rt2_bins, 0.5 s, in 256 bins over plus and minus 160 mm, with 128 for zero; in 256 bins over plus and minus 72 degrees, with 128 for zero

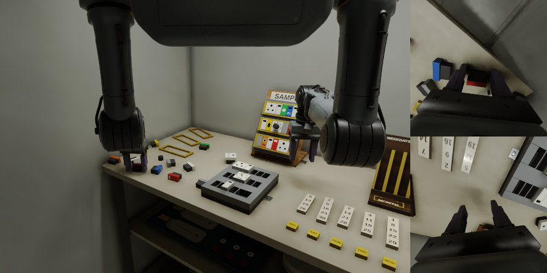R 301 -248 110, 0 0 -100, 0 100 0, 55. L 345 352 18, 4 0 -100, 2 100 0, 55. Base. Camera -560 -12 500, 93 10 -35, 10 -99 -1

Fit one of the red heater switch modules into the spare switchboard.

0 128 128 128 128 128 128 107 128 128 126 128 128 128 255 128 128 128
